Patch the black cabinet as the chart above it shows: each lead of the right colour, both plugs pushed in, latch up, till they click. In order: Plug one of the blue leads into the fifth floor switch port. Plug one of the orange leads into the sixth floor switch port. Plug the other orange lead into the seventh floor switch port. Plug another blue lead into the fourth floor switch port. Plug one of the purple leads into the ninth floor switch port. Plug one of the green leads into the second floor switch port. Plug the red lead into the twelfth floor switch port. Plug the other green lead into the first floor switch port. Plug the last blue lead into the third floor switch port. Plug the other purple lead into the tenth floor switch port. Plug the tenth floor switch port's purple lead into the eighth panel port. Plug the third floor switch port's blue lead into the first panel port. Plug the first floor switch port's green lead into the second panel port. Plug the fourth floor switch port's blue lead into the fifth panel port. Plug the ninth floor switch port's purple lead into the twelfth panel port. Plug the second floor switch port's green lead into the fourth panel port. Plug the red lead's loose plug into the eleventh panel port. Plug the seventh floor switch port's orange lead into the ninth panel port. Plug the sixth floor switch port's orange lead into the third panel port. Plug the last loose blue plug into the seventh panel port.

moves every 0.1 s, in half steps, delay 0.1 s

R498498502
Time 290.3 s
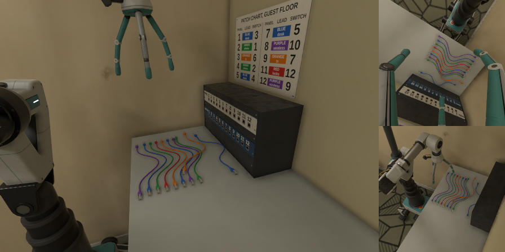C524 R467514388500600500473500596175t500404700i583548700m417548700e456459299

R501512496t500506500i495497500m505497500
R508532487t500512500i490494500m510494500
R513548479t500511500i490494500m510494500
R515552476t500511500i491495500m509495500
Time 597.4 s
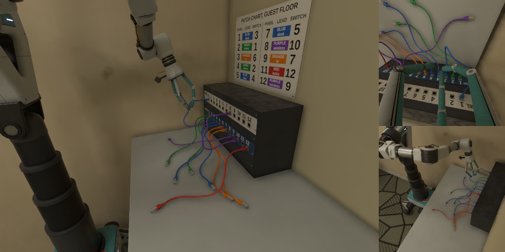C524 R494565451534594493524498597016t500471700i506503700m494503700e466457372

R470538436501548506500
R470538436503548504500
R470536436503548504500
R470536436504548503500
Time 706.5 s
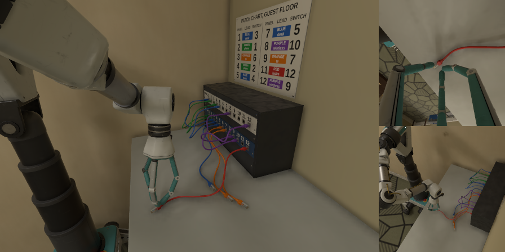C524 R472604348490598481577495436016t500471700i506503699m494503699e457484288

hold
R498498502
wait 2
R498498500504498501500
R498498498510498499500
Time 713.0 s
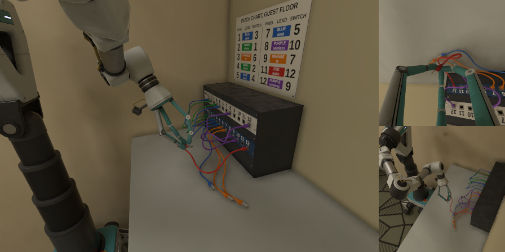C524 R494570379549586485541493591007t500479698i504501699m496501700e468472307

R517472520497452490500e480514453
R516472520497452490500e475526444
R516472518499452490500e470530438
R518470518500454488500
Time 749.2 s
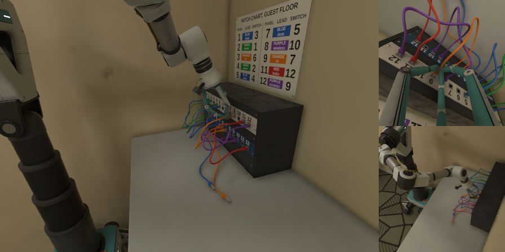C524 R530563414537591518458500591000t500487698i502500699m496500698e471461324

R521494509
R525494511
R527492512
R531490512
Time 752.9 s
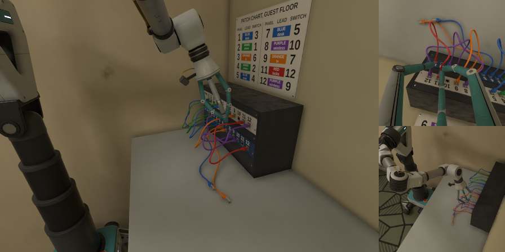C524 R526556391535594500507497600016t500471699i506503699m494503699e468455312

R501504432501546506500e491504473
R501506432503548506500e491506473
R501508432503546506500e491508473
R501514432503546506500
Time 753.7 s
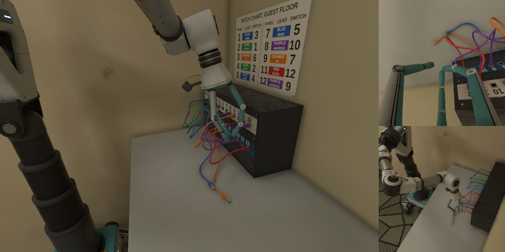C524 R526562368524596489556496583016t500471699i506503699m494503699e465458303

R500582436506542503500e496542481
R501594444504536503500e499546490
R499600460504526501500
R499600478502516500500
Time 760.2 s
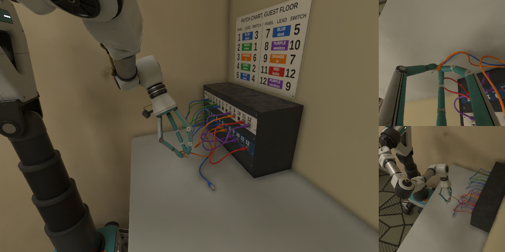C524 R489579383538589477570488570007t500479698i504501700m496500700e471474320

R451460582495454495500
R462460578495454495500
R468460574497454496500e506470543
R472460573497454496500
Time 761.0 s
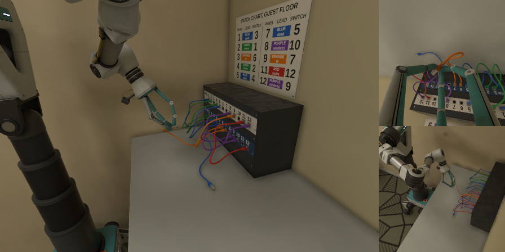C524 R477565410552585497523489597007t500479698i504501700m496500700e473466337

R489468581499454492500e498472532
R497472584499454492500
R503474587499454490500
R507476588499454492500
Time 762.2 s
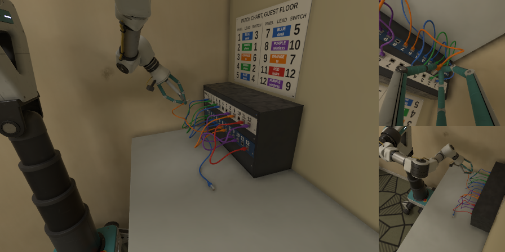C524 R492558456547580537449491585007t500479698i504501700m496500700e472459349

R601520531503482496500
R589524526501488494500t500512497i481490491m519491491
R568528521501492492500t500509498i485492493m515493493
R550526519501496490500e503546506
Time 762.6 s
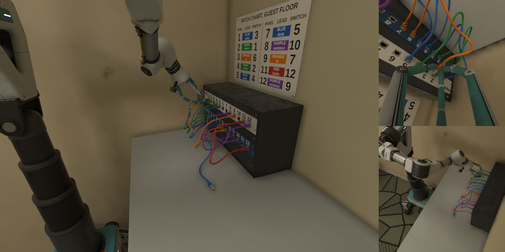C524 R509561461545579542440492580006t500479698i504502700m496501700e472462351

R529516512e502542502
hold
hold
hold
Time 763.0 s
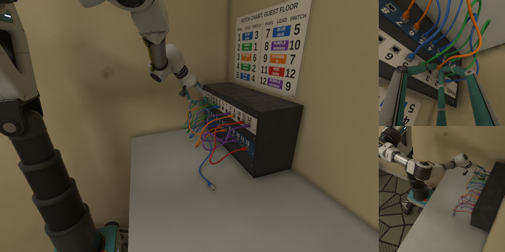C524 R515564463547577543439494579007t500479699i504502700m496501700e473467351

hold
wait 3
R498500502
hold
hold
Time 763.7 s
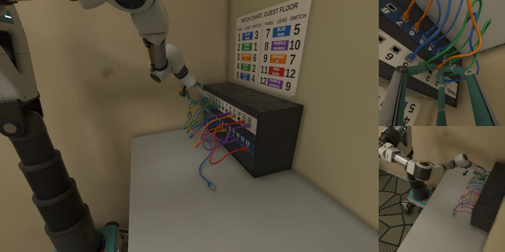C524 R515564463547577543439494579007t500479699i504502700m496501700e473467351

hold
R503496506490502501500e497496522
R509494511482506500500e495496538
R511492511482504500500
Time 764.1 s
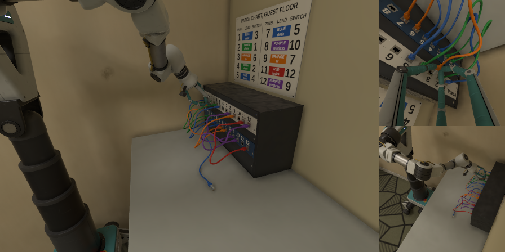C524 R515565463547578541439495579007t500479699i504502700m496501700e473467352

R507498507
R506502499
R505506493
hold
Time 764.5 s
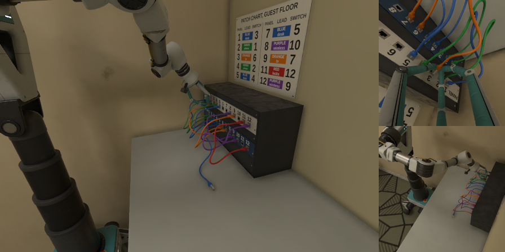C524 R517565464548581535441501580007t500479699i504502700m496501700e472467356

hold
hold
hold
R499496504499506508500
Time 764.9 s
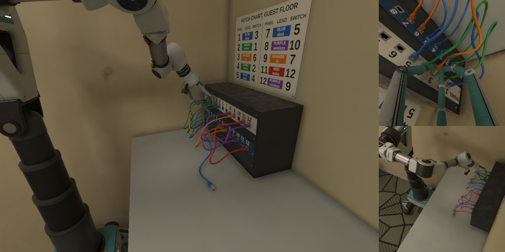C524 R518565463548581535441501580007t500479699i504502700m496501700e472467356

R501494506498510518500
R503492508497514524500
R505490507497516526500
R505488509499516524500i483491493m516492493
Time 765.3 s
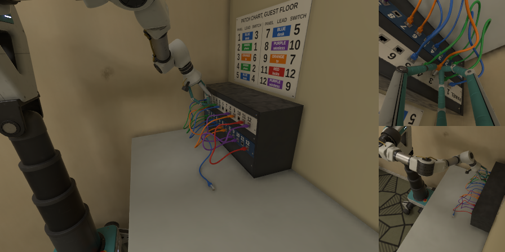C524 R518565464540586530447495584007t500479699i505502700m497501700e471465359

R505488509501518520500
R505488511504520515500t500511497i481490492m517491492
R505488511505520509500t500513496i479489490m519490491
R503490510502516502500t500514496i478489489m519489490
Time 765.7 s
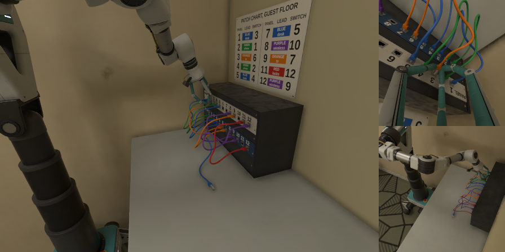C524 R518564465534590528457489590006t500479699i505501700m498501700e471464362

R503492510
R505494509499508496500
R505494507501506494500
R505494507501508492500
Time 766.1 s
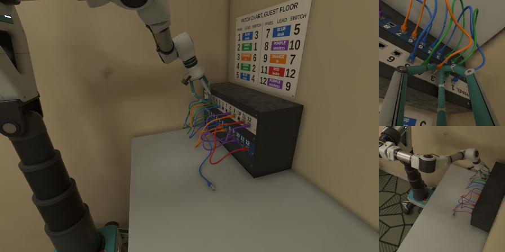C524 R519563465537590525462489592006t500479699i505501700m497500700e470464364

hold
R503496504501504494500
R503496504
hold
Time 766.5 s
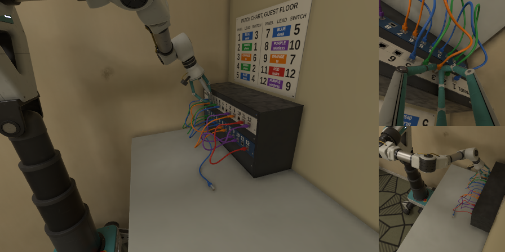C524 R519563466540588525465490593006t500479699i505501700m497500700e470464365

hold
Rt500495500i501502500m497503500
hold
Rt500496499i500502499
Rt500494500
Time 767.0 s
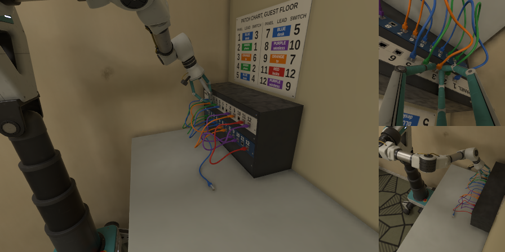C524 R520562466540588525465490593011t500476698i506503700m495502700e470464365

Rm497502500
Rm496502500
hold
Rt500499501m495503501
Rm495502502
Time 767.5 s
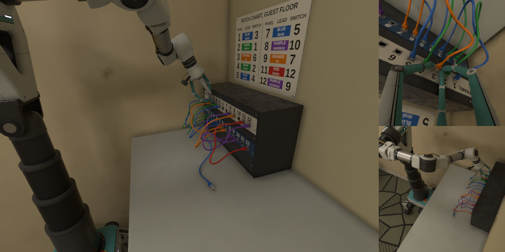C524 R520562466540588525464490593017t500470699i506504699m494504700e470464365

Rt500498501
Rm496500502
Rm497499502
Rt500498500m498499501
Rt500499499m498498500
R494500499496498501500t500505500i496498500m504498499
R486502496492494501500t500503501
R476502495486490500500t500503501e494484517
R469502492482488500500t500505500
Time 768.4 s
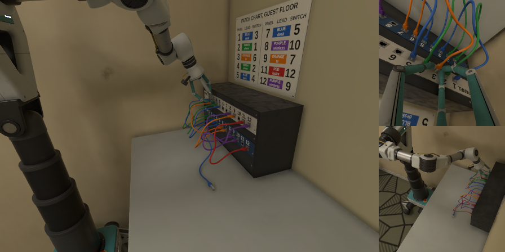C524 R519563466540589524463492592013t500473700i505502700m495502700e470463366

R473502492484490500500
R483502494490494501500t500505500
Rt500505500
R496498499t500505500
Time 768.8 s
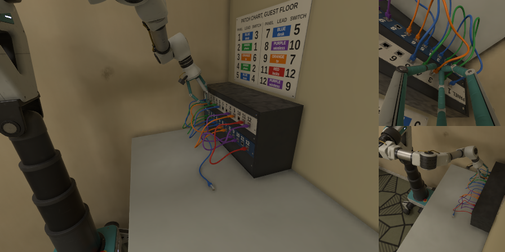C524 R515563464538590519458499591009t500479700i505502700m495502701e469461368

Rt500505500
Rt500505500i494497499m507497499
Rt500501500
Rt500506498i491495496m510495496
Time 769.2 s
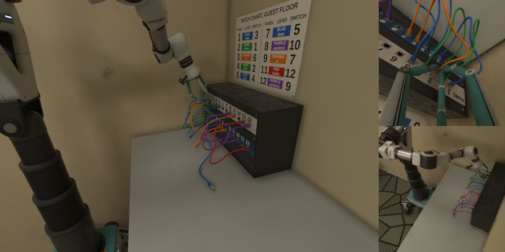C524 R515563464538591518458500591005t500484700i505502700m495502701e469461368

R498498500t500518494i478488489m523488488
Rt500522492i473486486m527486485
R498498500
Rt500523491i471484484m529485483
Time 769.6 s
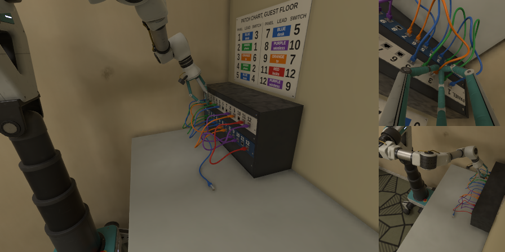C524 R515563463538591518458500591002t500486699i504501700m497501700e469461368

R500498502i470484484m530484483
R502498502t500526490i467482482m533482481
R506498503t500529488i463480478m537480477
R509498505t500533485i459477473m541477473
R513496506t500537483i454475469m545475469
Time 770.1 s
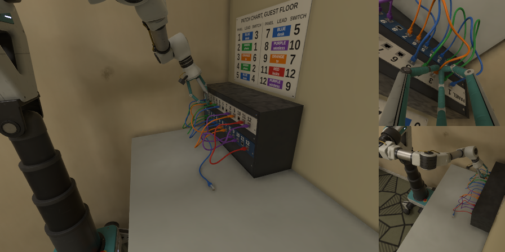C524 R516563463538591518458500591001t500486699i504501700m497501700e469461368

R517496506t500540480i451473464m549473464
R519494507
R521496507i451473465
R521494507
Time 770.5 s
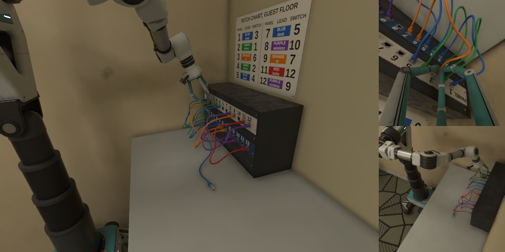C524 R517563464538591518458499591000t500487698i503501699m497501700e469462369

R521494507
R523494507
hold
R517494506
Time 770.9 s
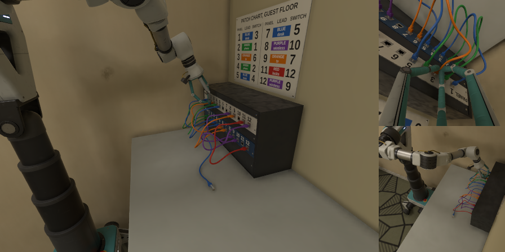C524 R518563464537591518458499591000t500487698i504501699m498501700e468463369

R509496505
R504496503
R500498502
R496498501
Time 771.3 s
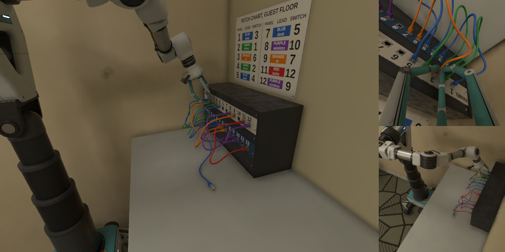C524 R518563464538591518458499591000t500487698i503501699m498501700e469463369

R494498501
hold
hold
hold
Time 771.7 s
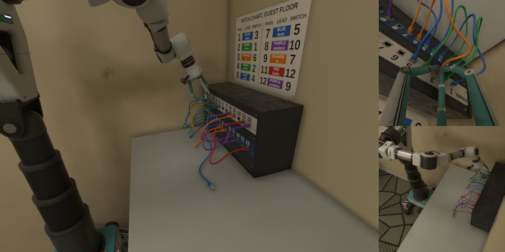C524 R517563464538591518458500591000t500487698i503501699m497501700e469462368

hold
Rt500487500i502502500m497502500
Rt500489499
Rt500489498
Rt500488500
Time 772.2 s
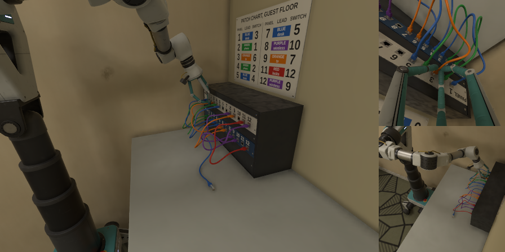C524 R517563464538591518458499591010t500478697i506502700m494502700e469462368

Rt500494502
Rt500498503
Rt500502503
Rt500502502
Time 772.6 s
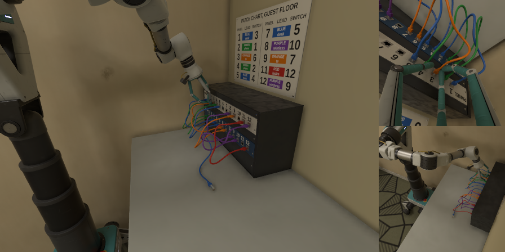C524 R517563464538591518458500591016t500471699i506503700m494503700e469462368

Rt500502501
Rt500500499
Rt500499499
hold
Rt500499500
hold
R488488498
R476470497t500499500
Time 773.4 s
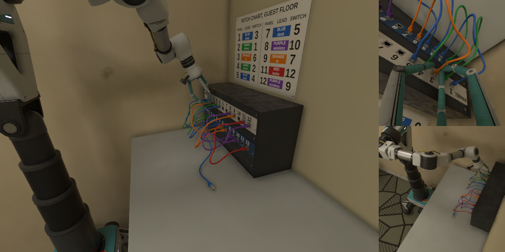C524 R517563464538591518458499591015t500472700i506503700m494503700e469462368

R464454483498504500500e500462484
R457450462498514502500e500450470
R458462432499526504500
R468480407499536506500
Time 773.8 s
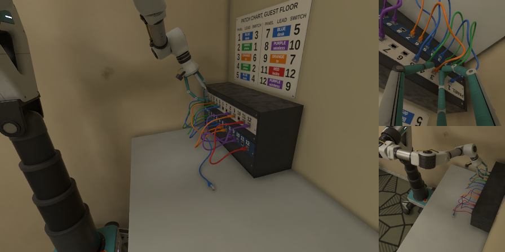C524 R512557460539591516462500592016t500471700i506503700m494503700e469455363

R476496388499542506500
R481502381499546508500e507484428
R482504379499548508500e506484426
R482504379501548508500e504488426
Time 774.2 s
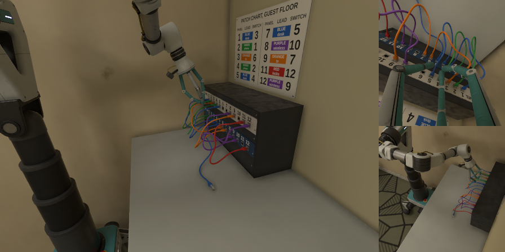C524 R509556443539592508482499598016t500471700i506503700m494503700e470452353

R482506379501548508500e502492422
R484506379501548506500e499492417
R484508379501548506500e497498417
R482512377501548506500e495504417
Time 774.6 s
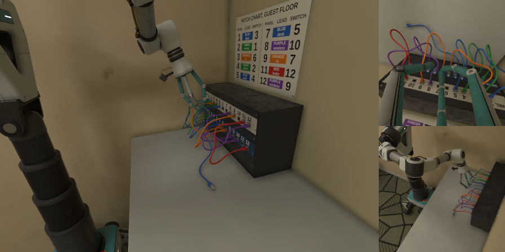C524 R506557421535593499510497599016t500471700i506503700m494503700e471450339

R482518377503548506500e491508412
R482524377503548506500e488510408
R482530377503548506500e487534399
R484532377503548506500e484550395
